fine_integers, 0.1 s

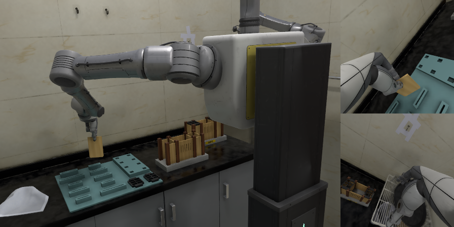R 633 -479 533, 0 0 -100, 99 -14 0, 104, tips 9 -10 133, 25 112 135, 7 113 135, -11 113 131. L 740 363 198, 2 0 -100, -91 41 -2, 0, tips 17 -43 133, 18 -57 135, 7 -48 69, -11 -45 61. Base. Camera -608 692 647, 84 -48 -25, -51 -86 -5
63349,-47908,53267,23705,20588,39,10370,876,-997,13307,2489,11225,13492,652,11269,13534,-1138,11308,13135,73975,36291,19752,-16919,26247,-204,0,1741,-4332,13348,1816,-5704,13529,660,-4824,6855,-1091,-4534,6079,0,0,0

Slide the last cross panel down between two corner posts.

63358,-47935,53282,23707,20588,45,10370,877,-993,13309,2491,11221,13493,654,11266,13535,-1140,11305,13136,71316,30595,21442,-13946,28035,-413,0,2015,-6849,12191,2317,-3117,12243,656,-4800,6840,-1089,-4635,6023,5,1,3
